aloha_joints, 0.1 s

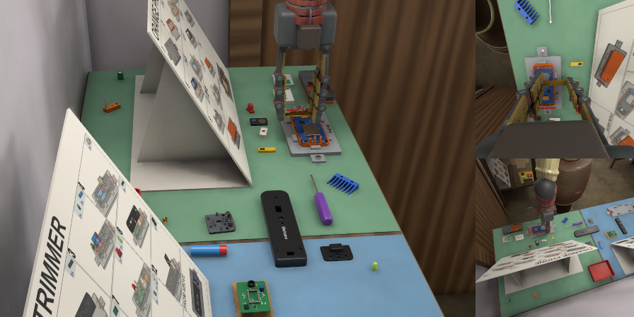R joints 45 22 27 103 -1 28 -121, 390 -366 873, -1 -1 -100, 97 -22 -1, 46. Torso joints 243. Base. Camera 839 571 1418, -29 -80 -53, -94 33 2
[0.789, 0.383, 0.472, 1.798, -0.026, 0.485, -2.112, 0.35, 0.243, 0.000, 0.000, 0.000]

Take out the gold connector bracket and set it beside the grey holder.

[0.691, 0.373, 0.478, 1.810, -0.006, 0.479, -2.030, 0.28, 0.243, 0.000, 0.000, 0.000]
